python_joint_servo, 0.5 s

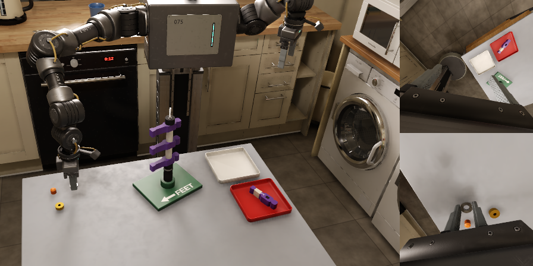R joints 95 50 -127 81 -58 8 -150, 531 -483 45, 0 0 -100, 100 3 0, 26. L joints 153 37 -124 122 -72 45 -141, 401 278 428, 0 0 -100, 78 -63 0, 110. Torso joints 718. Camera 1638 -355 1050, -78 22 -58, 22 97 7
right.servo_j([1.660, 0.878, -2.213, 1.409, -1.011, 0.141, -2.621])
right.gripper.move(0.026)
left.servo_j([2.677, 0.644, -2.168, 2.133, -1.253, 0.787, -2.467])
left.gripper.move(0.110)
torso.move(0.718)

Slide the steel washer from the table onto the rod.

right.servo_j([1.853, 0.825, -2.155, 1.612, -1.194, 0.176, -2.596])
right.gripper.move(0.000)
left.servo_j([2.678, 0.644, -2.168, 2.134, -1.252, 0.787, -2.466])
